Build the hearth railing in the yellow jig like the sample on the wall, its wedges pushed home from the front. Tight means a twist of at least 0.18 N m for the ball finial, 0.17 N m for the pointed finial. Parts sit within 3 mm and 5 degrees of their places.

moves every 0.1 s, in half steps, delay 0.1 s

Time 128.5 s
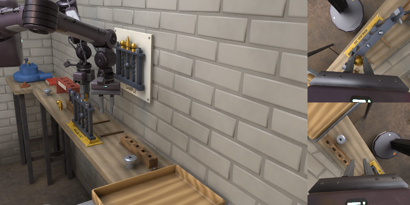C518 R456610538499600501400499497026e417513481 L422613592499600501538500593025e391513652

L497498503498500499500
hold
L497498501
hold
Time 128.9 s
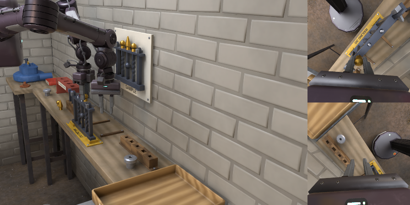C518 R456610538499600501400499497026e417513481 L422613592500600500539500592025e391513651

hold
L497498503
L496498505
hold
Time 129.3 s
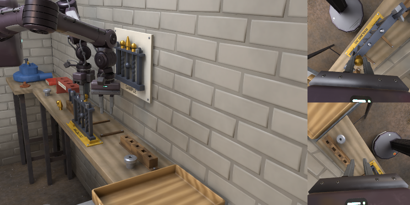C518 R456610538499600501400499497026e417513481 L422613592500600500539500592025e391513651

hold
hold
L497504501
L498510499
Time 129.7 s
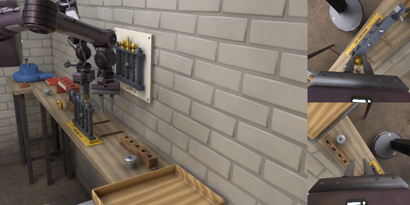C518 R456610538499600501400499497026e417513481 L422613592500600500539500592025e391513652

L498512499
L497512501
L496510501
L496506501500508500500
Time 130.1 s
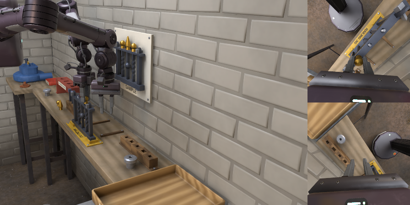C518 R456610538499600501400499497026e417513481 L423616592500600500539500592025e391515651

L496504501500546500500e501484485
L497504501500586500500
L497504501500604500500
L496504501500608500500e498468476
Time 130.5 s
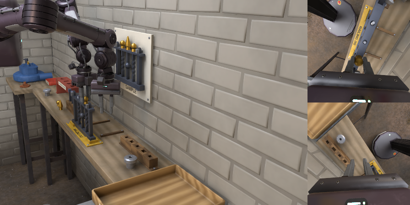C518 R456610538500600501400500497026e417513481 L423616592500600500575500567025e391511649

L495504503500610500500
L495504503500610500500
L495504503500610500500e499490485
L495504503500608500500e502504494
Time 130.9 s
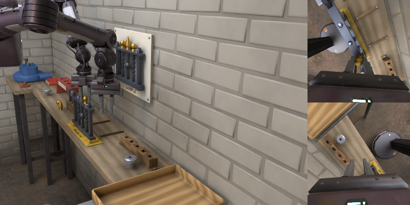C518 R456610538499600501400499497026e417513481 L423616592500600500599500490025e390504645

L497504503500608500500e503510497
L497504503499610502500e502506494
L495504503500610500500e502504494
L494504500500608500500e502504494
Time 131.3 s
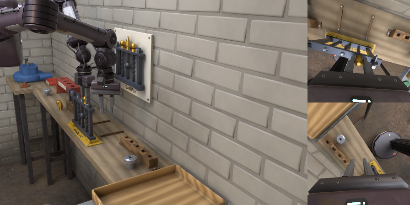C518 R456610538499600501400499497026e417513481 L423616592500600500560500420025e390504645

L496504501500608500500e502504494
L495504503500610500500e502504494
L495504503500610500500e503508499
L495504503500610500500e502508501
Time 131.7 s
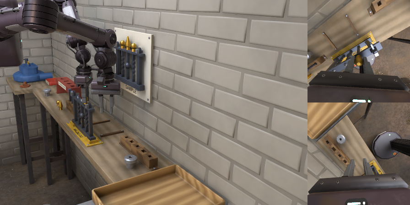C518 R456610538499600501400500497026e417513481 L423616592501600500482500402025e390503644

L495504503500608500500e501504496
L495504503500608500500e502504494
L495504503499610502500e502504494
L495504503499610502500e501504496
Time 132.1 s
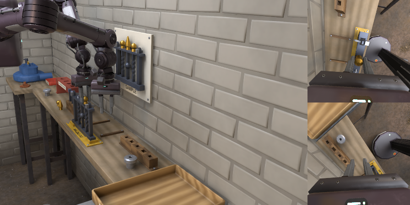C518 R456610538499600501400500497026e417513481 L423616591501600500415500447025e390503644

L495504503500610500500e503508499
L495504503500608500500e503508499
L497504503499608502500e503508497
L497504503499610502500e502504494
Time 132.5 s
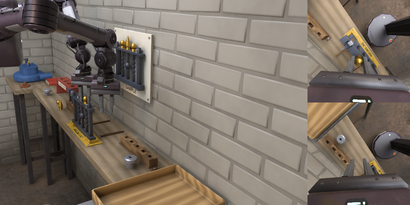C518 R456610538499600501400500497026e417513481 L423616591500600500403500526025e390503645

L495504503500610500500
L495504503500602500500
L495504503500564500500
hold
